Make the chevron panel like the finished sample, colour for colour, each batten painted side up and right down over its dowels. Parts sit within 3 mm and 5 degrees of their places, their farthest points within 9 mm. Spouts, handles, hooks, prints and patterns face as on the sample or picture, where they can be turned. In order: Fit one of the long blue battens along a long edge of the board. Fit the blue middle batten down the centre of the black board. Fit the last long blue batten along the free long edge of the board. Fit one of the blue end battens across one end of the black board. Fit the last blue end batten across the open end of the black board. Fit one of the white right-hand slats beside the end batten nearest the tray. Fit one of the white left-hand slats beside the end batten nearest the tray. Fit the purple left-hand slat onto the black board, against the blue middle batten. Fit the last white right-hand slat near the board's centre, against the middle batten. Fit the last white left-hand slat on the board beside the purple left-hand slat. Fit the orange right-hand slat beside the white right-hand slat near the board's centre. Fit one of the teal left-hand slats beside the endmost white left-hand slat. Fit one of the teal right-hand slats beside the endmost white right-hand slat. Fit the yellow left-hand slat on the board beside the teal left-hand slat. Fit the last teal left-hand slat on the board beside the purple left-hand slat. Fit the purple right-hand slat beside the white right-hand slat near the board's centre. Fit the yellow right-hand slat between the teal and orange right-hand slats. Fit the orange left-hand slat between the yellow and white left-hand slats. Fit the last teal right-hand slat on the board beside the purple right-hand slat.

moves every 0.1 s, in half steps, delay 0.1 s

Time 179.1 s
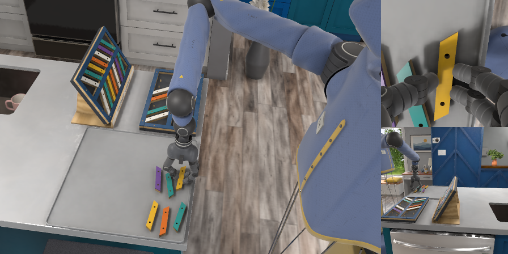C543 R511801507500600500599500488014t500481676i515519678m485518678e525672604

R503488498
R503474501
R502460512500496500500
R503452530500492500500e533466534
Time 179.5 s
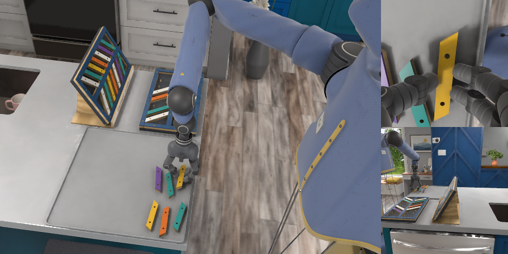C543 R511798508500600500599500488014t500481676i515519678m485518678e526671604

R503456558500484500500e554466554
R503466583500476500500e574474573
R504478597499472498500e586486582
R504488601499470498500e590496578
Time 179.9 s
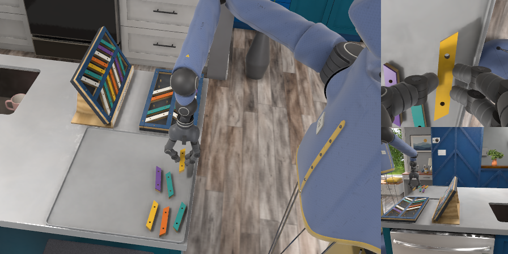C543 R511790523499600500600501503014t500481676i515518678m485518678e537664616

R504496604502470499500e589500571
R504496604503470501500e594502569
R503496602501470502500e596502563
R504498601500472500500
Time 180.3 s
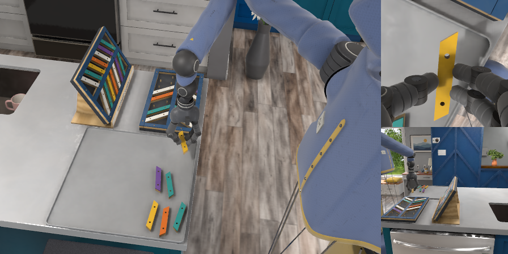C543 R512789547500600500597500526014t500481676i515518678m485518678e557662632

R504496604502472499500
R505498603502470499500
R503496602503470501500e584506539
R503498602501470502500e581504532
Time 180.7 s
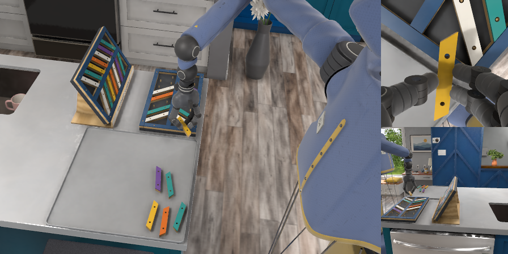C543 R512789571500600499588500547014t500481676i515518678m485518678e578664643

R503498602500470500500
R505498603502470499500
R505500594503474501500
R503500586503476501500
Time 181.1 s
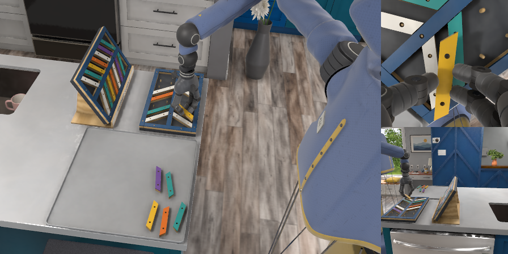C543 R513789594500600499575500566014t500481676i515518678m485518678e595666650

R503502570503480501500e538504511
R503504554503484501500
R502506531500490500500
R502510515500494500500
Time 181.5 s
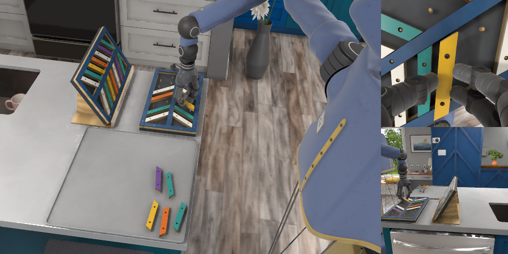C543 R513791609500600500565500576014t500481676i515518678m485518678e604668652

hold
R502498499503500501500
hold
hold
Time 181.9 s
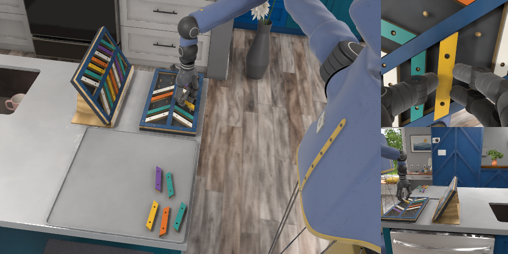C543 R513792611500600500564500577014t500481676i515518678m485518678e605668652

R503502498
R503508498501500502500
R502508499
R502506499
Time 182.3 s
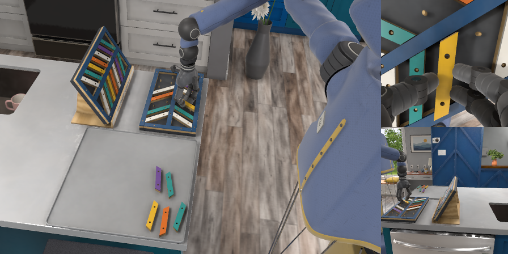C543 R513794611499600501564500577014t500481676i515518678m485518678e605669652

R502506496
R502506496
R502508496
R501508497
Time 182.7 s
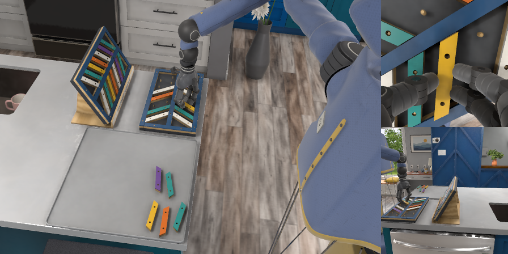C543 R513796611499600501564500577014t500481676i515519678m485518678e604669652

R501504497
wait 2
Rt500510496i500492497m500492497
Rt500503499i500497499m500497499
Rt500499500i500501500m500501500
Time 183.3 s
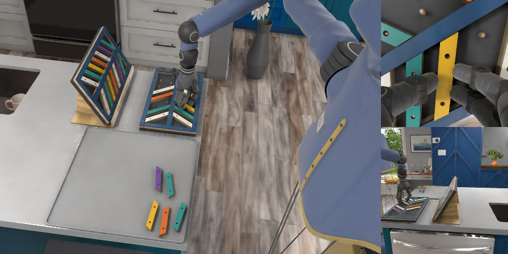C543 R513797611499600501564500577014t500482676i515519678m485518678e604670652

Rt500498500i500502500m500502500
Rt500496500i500503500m500503500
Rt500495501i500503500m500503500
Rt500495501
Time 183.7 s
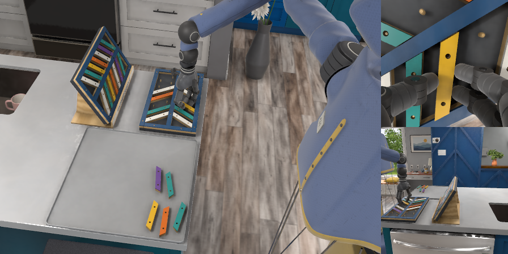C543 R513797611499600501564500577017t500481675i515522678m485521678e604670652

Rt500494501
Rt500493501
hold
R500494496t500492502
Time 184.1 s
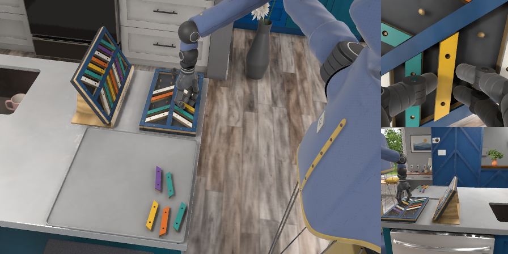C543 R513797611499600501564500577020t500480675i515524678m485523678e604670652

R500478496t500492502
R499462494t500492503
R491468484
R483484475499500498500t500501500
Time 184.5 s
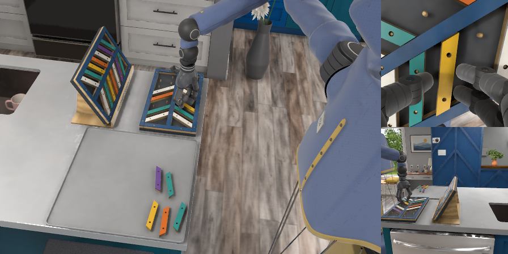C543 R513793610499600501564500577027t500473677i515524678m485523678e605669653

R483496478t500503499
R488502486m500501500e478494494
R499508494
R503514498
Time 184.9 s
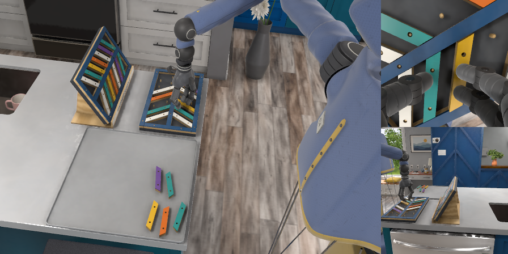C543 R509792607500600500564500577026t500474677i515524678m485523678e599667651

R506516499
R503510498
R501508497
hold
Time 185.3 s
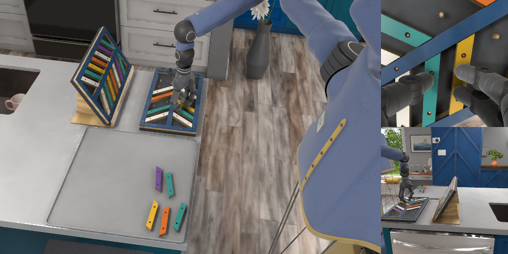C543 R510795607500600501564500577025t500475676i515522678m485523678e599668651

hold
Ri500501501
R502504496
R502494496t500503499i500498500m500498500
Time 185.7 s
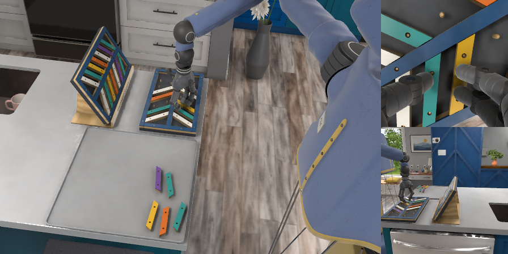C543 R509795607500600501564499577026t500475676i515523678m485523678e598668651

R502482495t500507498i500495499m500495499
R501472477498504501500t500510497i500493498m500493498
R499470454500510500500t500498501i500501500m500501500
R495476427500514500500t500495502m500503501e461486488
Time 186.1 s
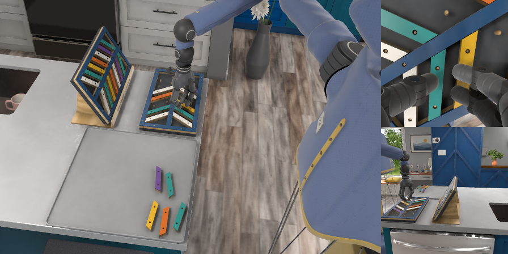C543 R509791603500600500566500576014t500482674i515518677m485518677e598667651

R492486405500518500500e444486481
R491492395500520500500i500502501e433490476
R492496389500520500500e430494473
R493496391500520500500e424494467
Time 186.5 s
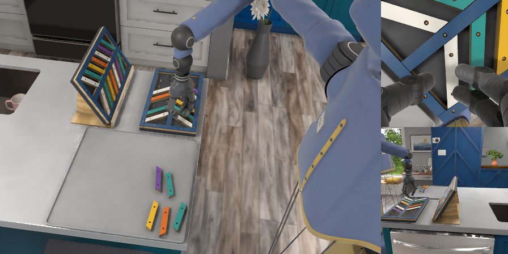C543 R507789583500600501575500566023t500476676i515522678m485522678e586664647

R492496389500522500500e419494463
R492496389498522501500e423498461
R492498389498522501500e423500458
R492498389498522501500e418500448
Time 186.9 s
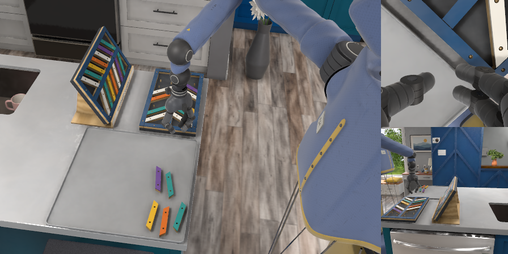C543 R505789558500600501585500552023t500476676i515523678m485522678e568662638

R492498389500520500500
R492496389500520500500
R492498389498522501500
R492498389498522501500e423504433
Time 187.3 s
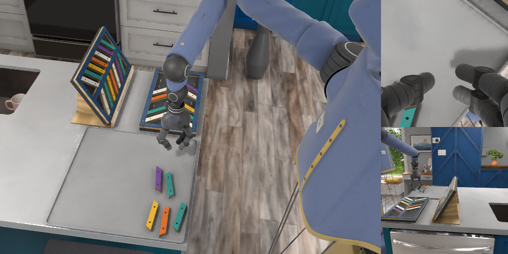C543 R503789534500600501593500537023t500476676i515523678m485522678e547662624

R493498391500520500500e424502431
R491500395500520500500e430508429
R494506404498518501500e442514434
R497508421498516501500e454516443
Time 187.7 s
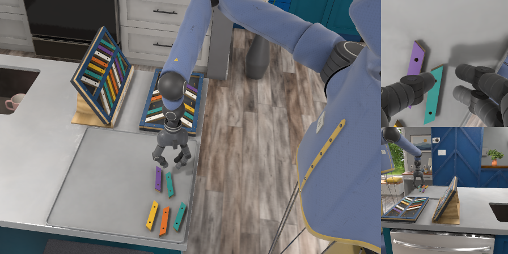C543 R501790511500600501598500522023t500476676i515523678m485522678e529662607

R496508440498512501500e466516457
R498512464
R501514481500502500500
R504510491500502500500
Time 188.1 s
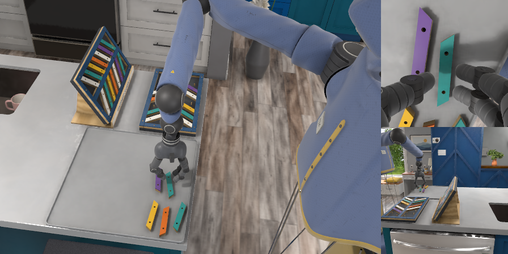C543 R500792500500600500599500515023t500476676i515523678m485522678e520665596

R502500496
hold
hold
R503510498
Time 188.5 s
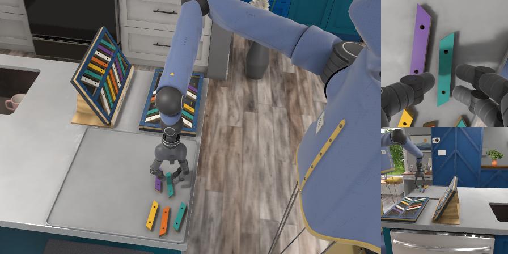C543 R500793499500600500599500514023t500476676i515523678m485522678e520666595

R505522497
R503526498
R501526497
R502522496
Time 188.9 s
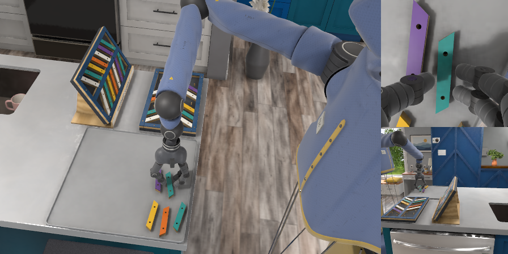C543 R500798499500600500599500514023t500476676i515523678m485522678e519669595

R503514498
R503506498
hold
hold
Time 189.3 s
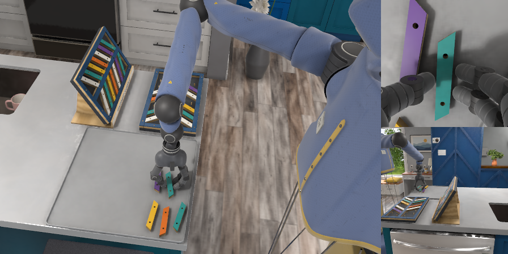C543 R500801499500600500599500514023t500476676i515523678m485522678e519672595

Rt500505500i500495500m500496500
hold
Ri500495500m500496500
Rt500506500i500495500m500496500
Rt500501500i500498500m500495500
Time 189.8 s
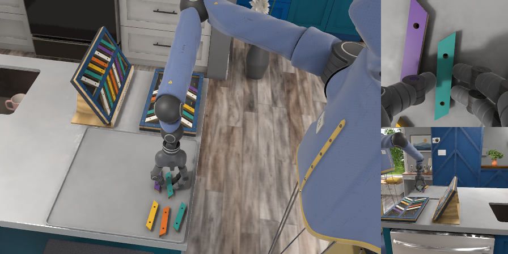C543 R500801499499600500599501514018t500478677i515519678m485519678e519672595

Rt500504498i500498499m500498499
Rt500510496i500494497m500495498
R503502498t500515494i500490496m500492496
Rt500515494
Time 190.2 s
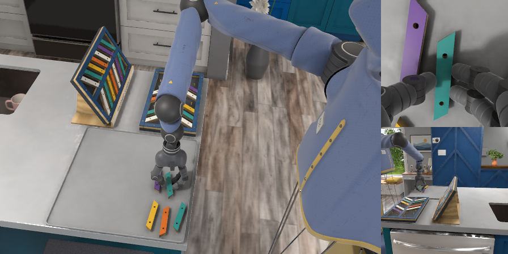C543 R500801499499600500599501514016t500479677i515517678m485517678e519672595

Rm500491497
Rt500514495
Ri500490496
hold
R503494498
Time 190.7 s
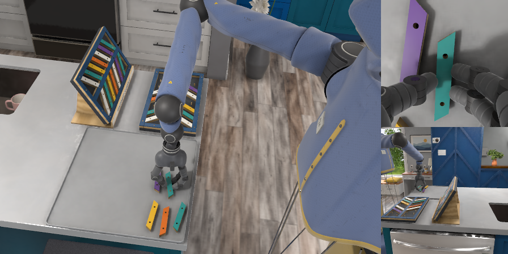C543 R500801499499600500599501514014t500480676i515517678m485517678e519672595

R503482498
R503468505500498500500e511474515
R503454521500496500500
R508452546499494498500
